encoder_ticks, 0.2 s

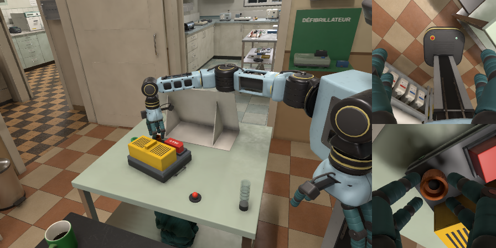R joints 90 71 -97 51 94 -85 -111, 465 -616 96, 0 0 -100, -1 100 0, 32, tips 19 -24 132, 19 24 131, -19 24 131, -19 -24 131. L joints 113 44 -87 126 -66 95 -6, 332 107 248, 0 0 -100, 0 -100 0, 112, tips 19 66 131, 19 -66 131, -19 -66 131, -19 66 131. Torso joints 707. Base. Camera 680 292 632, -32 -82 -47, -92 39 -5
3077,2851,944,2627,3118,1083,789,32,19,-24,132,19,24,131,-19,24,131,-19,-24,131,3332,2546,1054,3482,1300,3129,1976,112,19,66,131,19,-66,131,-19,-66,131,-19,66,131,707,0,0,2048

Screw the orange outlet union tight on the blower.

3079,2846,925,2619,3131,1095,411,32,19,-24,132,19,24,131,-19,24,131,-19,-24,131,3331,2547,1054,3483,1299,3128,1976,112,19,66,131,19,-66,131,-19,-66,131,-19,66,131,708,0,0,2048
